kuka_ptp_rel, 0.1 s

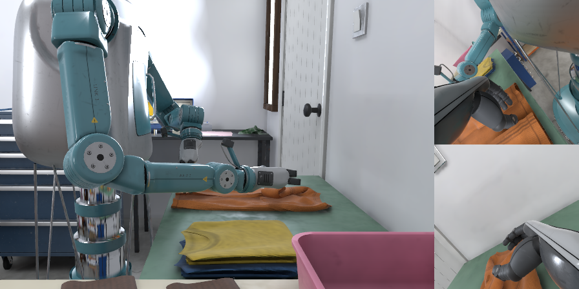R joints 9 22 -33 92 16 -3 86, 501 -64 869, 35 91 -24, 93 -36 1, 46, tips 15 16 124, 21 78 125, 4 78 125. L joints 28 32 -69 122 41 -62 -14, 250 8 821, 0 0 -100, -7 100 0, 21, tips 15 -29 124, 21 -65 125, 4 -65 125. Torso joints 347. Base. Camera 304 -1015 1097, 3 99 -15, 100 -3 1

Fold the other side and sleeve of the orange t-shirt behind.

R: PTP_REL {A1 1.27, A2 2.12, A3 -1.21, A4 1.90, A5 0.81, A6 -2.84, A7 0.22}
R: GRIP(46.5)
L: PTP_REL {A1 0.67, A2 0.24, A3 0.39, A4 0.57, A5 0.85, A6 -0.62, A7 0.17}
L: GRIP(23.2)
